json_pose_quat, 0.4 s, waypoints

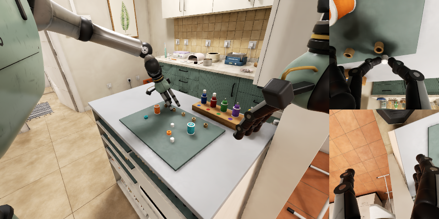R 447 -189 244, 0 0 -100, 0 100 0, 126, tips 0 -75 145, 23 74 147, 0 74 147, -23 74 147. L 563 450 36, 35 -4 -94, 9 100 -1, 11, tips 0 16 145, 23 -97 134, 0 -12 146, -23 -94 136. Base. Camera 211 -253 422, 36 79 -49, 90 -44 -5
{"right": {"position": [0.447, -0.189, 0.244], "rotation": [0.001, 0.000, -1.000, 0.001], "gripper": 0.126, "thumb": [0.000, -0.075, 0.145], "index": [0.023, 0.074, 0.147], "middle": [0.000, 0.074, 0.147], "ring": [-0.023, 0.074, 0.147]}, "left": {"position": [0.563, 0.450, 0.036], "rotation": [0.179, 0.045, 0.983, -0.013], "gripper": 0.011, "thumb": [0.000, 0.016, 0.145], "index": [0.023, -0.097, 0.134], "middle": [0.000, -0.012, 0.146], "ring": [-0.023, -0.094, 0.136]}, "base": [0.000, 0.000, 0.000]}

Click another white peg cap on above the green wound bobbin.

{"right": {"position": [0.446, -0.190, 0.245], "rotation": [0.000, 0.000, -1.000, 0.000]}, "left": {"position": [0.587, 0.418, 0.084], "rotation": [0.178, 0.113, 0.977, -0.026], "gripper": 0.000, "thumb": [0.000, 0.009, 0.142], "index": [0.023, -0.087, 0.140], "middle": [0.000, -0.001, 0.141], "ring": [-0.023, -0.085, 0.141]}}
